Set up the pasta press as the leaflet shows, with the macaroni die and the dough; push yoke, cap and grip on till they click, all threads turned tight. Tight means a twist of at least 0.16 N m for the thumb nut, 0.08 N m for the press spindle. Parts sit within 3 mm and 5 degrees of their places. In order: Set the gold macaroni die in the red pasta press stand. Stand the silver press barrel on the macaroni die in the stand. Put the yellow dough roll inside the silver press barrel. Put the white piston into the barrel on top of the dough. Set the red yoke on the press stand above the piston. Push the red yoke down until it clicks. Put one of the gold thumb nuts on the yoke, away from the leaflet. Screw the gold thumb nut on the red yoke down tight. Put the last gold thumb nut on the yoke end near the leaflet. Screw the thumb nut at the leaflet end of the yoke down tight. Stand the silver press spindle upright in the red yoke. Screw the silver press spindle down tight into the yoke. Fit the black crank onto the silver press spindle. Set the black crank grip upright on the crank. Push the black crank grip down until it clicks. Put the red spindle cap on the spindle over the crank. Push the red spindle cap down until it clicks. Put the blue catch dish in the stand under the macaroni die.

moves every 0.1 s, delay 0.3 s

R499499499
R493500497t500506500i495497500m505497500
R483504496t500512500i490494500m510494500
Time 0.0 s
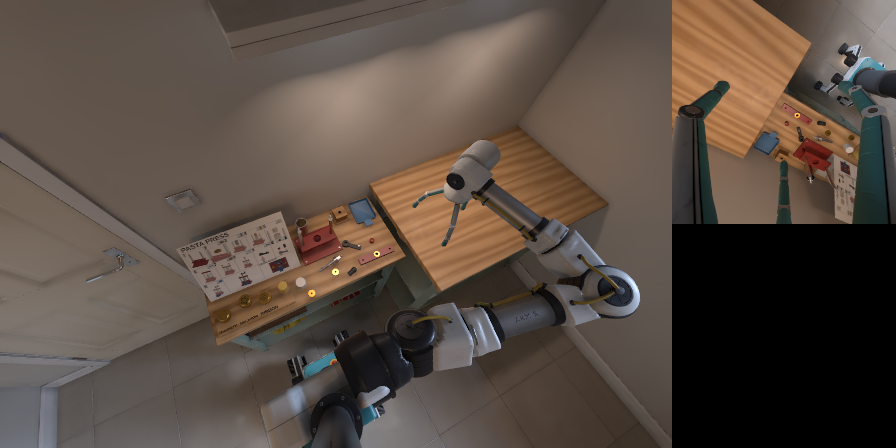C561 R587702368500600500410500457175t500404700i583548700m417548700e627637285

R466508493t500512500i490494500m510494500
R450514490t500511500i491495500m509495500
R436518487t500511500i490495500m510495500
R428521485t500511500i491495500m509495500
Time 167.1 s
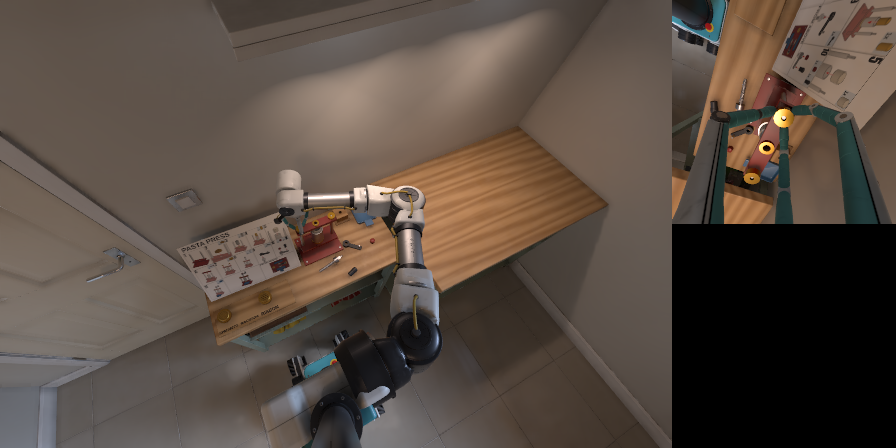C561 R460745383500600500464500593027t500481700i517510700m483510699e549669359

R500500499500509500500t500524491e501499500
R500499499500526500500i471484487
R500499499500540500500i470485487m528482487
R500499499500547500500
R499499499500541500500i466490487m524477488e500502500
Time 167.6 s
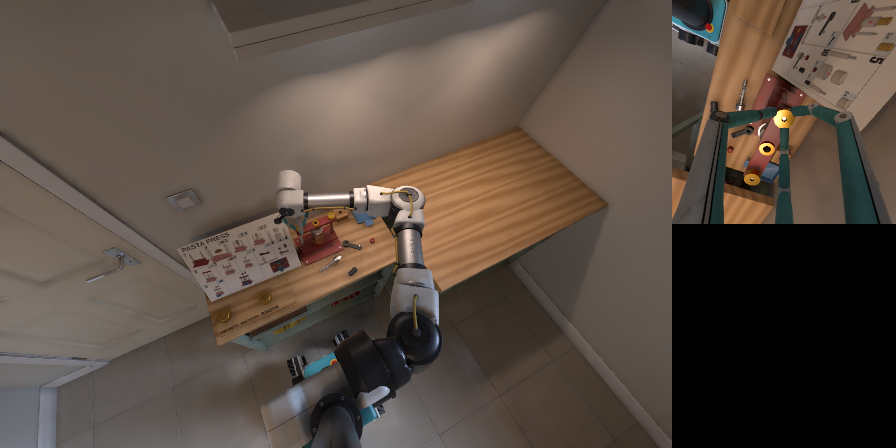C561 R460745383500600500469500595024t500483699i517508699m484511699e549669359

R499499500500529500500i464494487m520474488
R499499500500517500500i462498487m517470488
Rm515468489
Ri462499487m514467489
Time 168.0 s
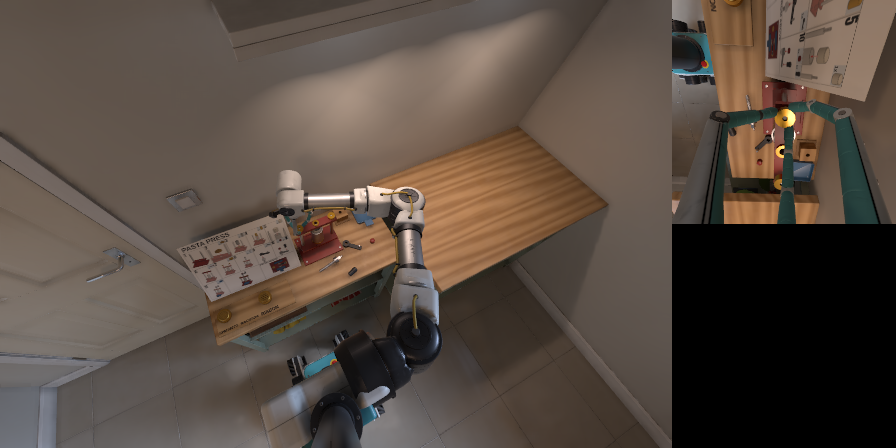C561 R461745382500600500515500599025t500483699i520503699m491516698e549670359

Rt501524492i462499487m513465488
Rt501524492i465498488m514463487
Rt501524492i469498489m516463486
R503499497500502499500t501527490i467496487m520461484
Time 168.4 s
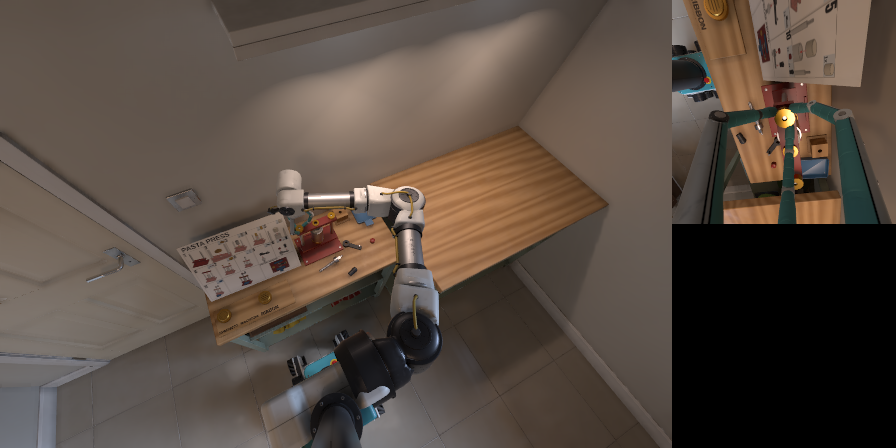C561 R460744383499600500524500597023t500482699i515505699m489516699e549669358

R503499497500512499500t501530489i465496486m522459482
R503499497500521499500t501530488m522458481
R503499497500520499500t501531488i465497486m522457481
Rt501530488i465498486
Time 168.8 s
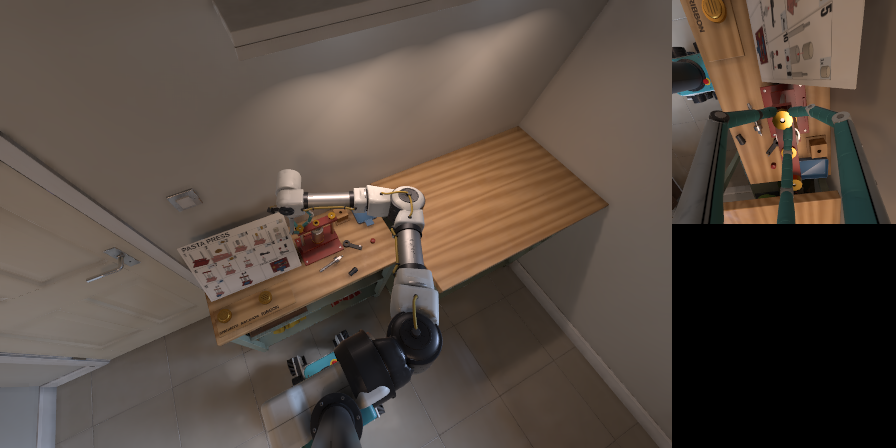C561 R460744383500600500526500597023t500482699i513506698m487515699e550669358

Rt501529489i465500486
R503499497500503500500t501529489
hold
Rt501529489i464501486
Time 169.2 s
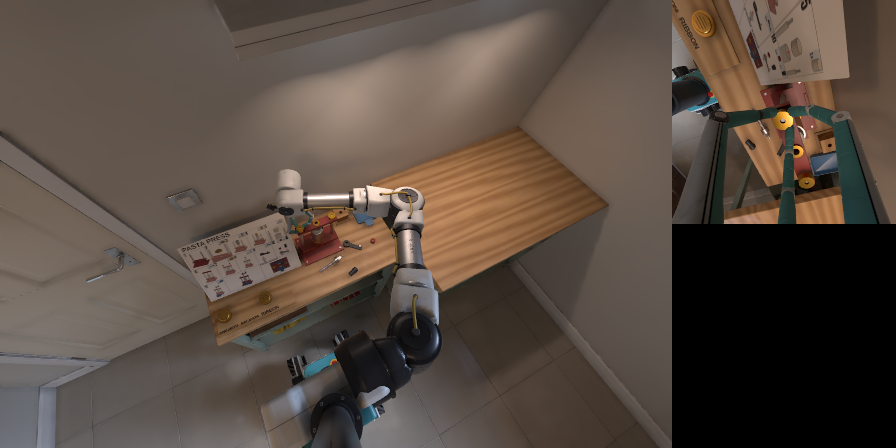C561 R461744383500600500543500591022t500483698i514505698m490517698e550670358

hold
Rt501515495i483496494m515482492
Rt500499500i500499500m500499500
Ri501501500m499500500
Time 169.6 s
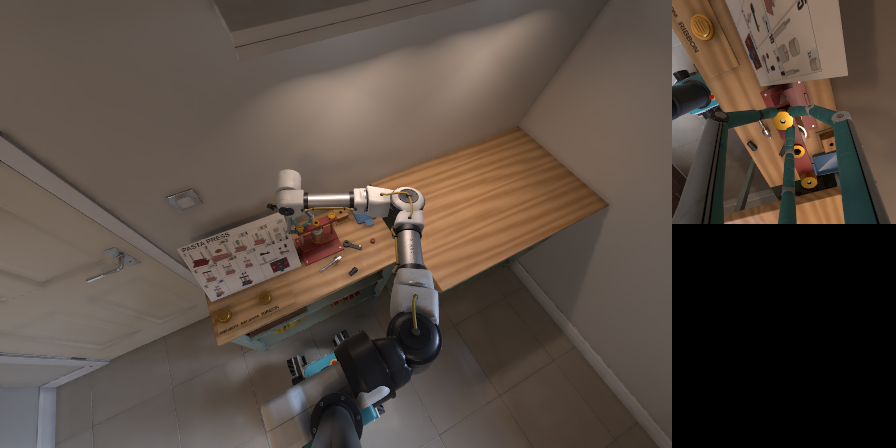C561 R461745383499600500544500590022t500483698i514505698m490518698e550670358

Rt500499500i500502500m497500500
R502499498t500499500i499503500
Rt500498499i499503499m497500500
Rt500493500i505507500m491499501
Rt500491501i505509500m491497501
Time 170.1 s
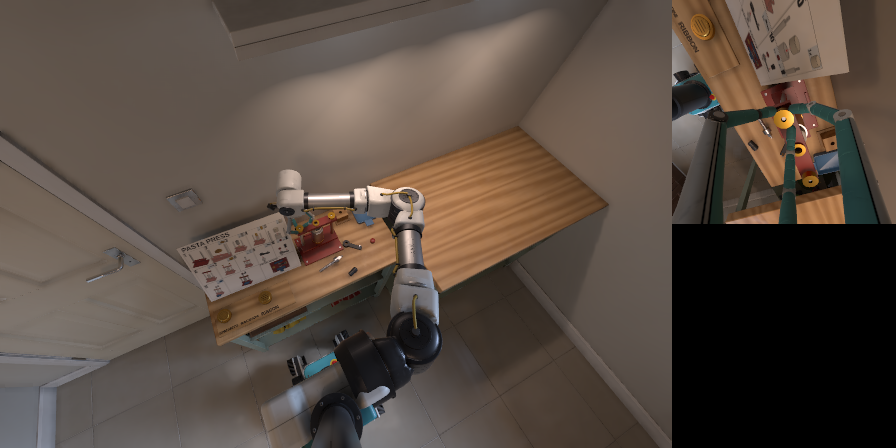C561 R461744382500600500545500589029t500480699i519505699m488519698e550670358

Rt500495501i505509500m492496501
Ri502503501m496497501
R499493498500495500500t500501500i500499500
R499484498501486500500m499499500
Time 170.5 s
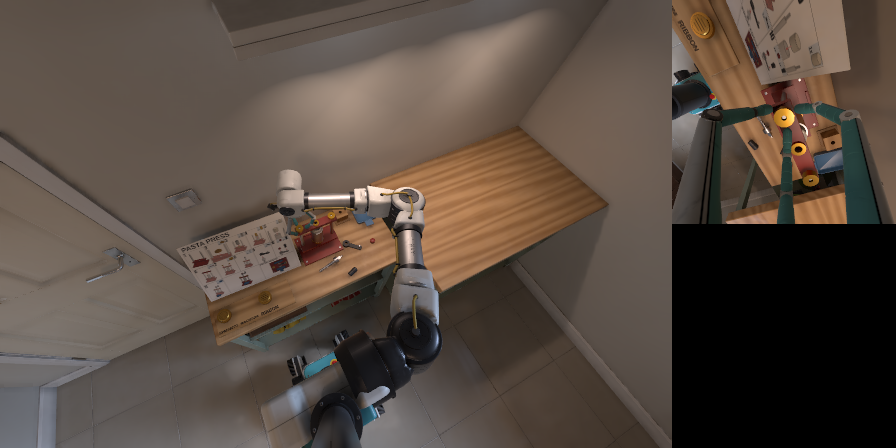C561 R461745382500600500544500590043t500472699i524515699m479516699e549670358

R500471498502472501500i499499500m499499500
R502460497504457501500e511479501
R508460494505445501500t500494500i505503500m494503500e517477500
R517471492506437500500i505503500e527482497
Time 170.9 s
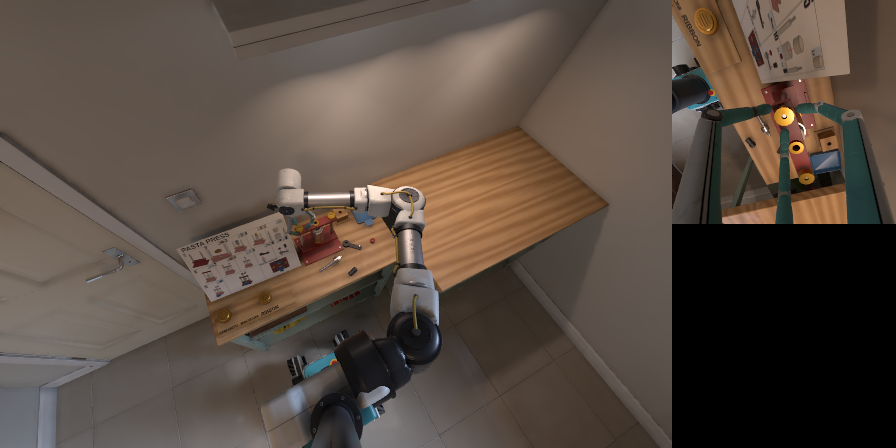C561 R461741382500600501532499595042t500472699i524514699m477514700e550668358

R526490488507433499500e537493493
R533508486508432498500e545501489
R538520484508431497500e548505486
R540526483508431496500e551506483
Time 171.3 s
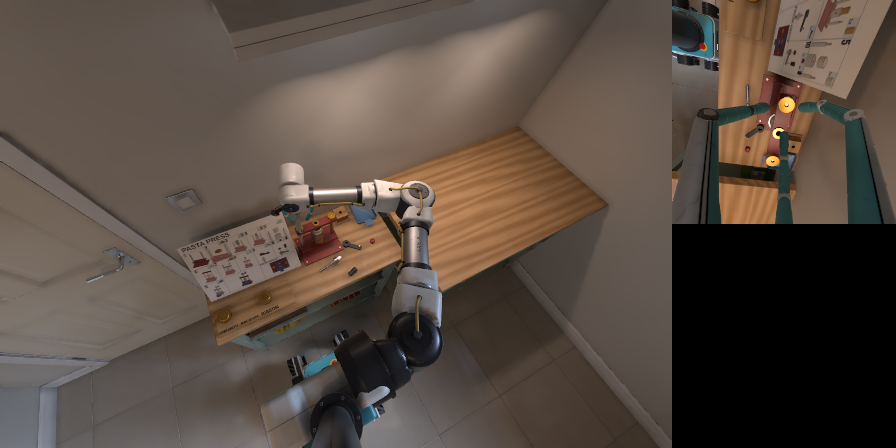C561 R465731381497600506468493595054t500467699i528517699m471517700e557663358

R541529482509431495500e549506481
R542530482510431494500
R542531481511431493500
R541531482511431492500
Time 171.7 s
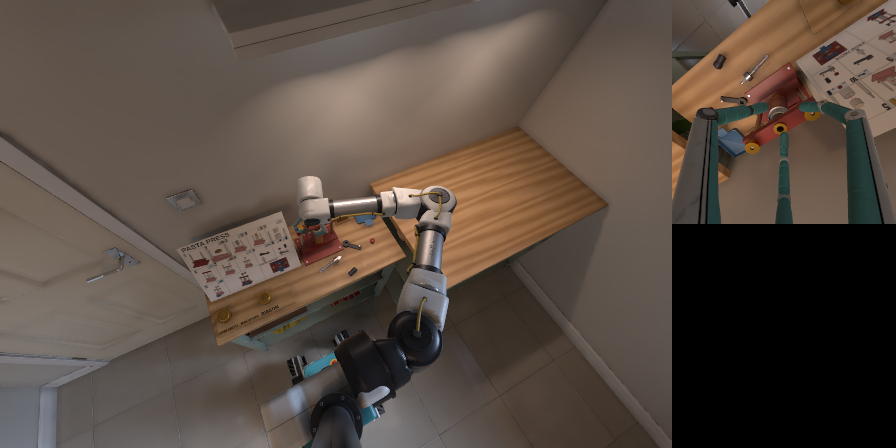C561 R477739377493599512411488545054t500467699i529517699m471517700e572664353

R538532483512431491500
R534535484512431490500e538503475
R528538486513432489500e531504478
R521542489514432489500e523506482
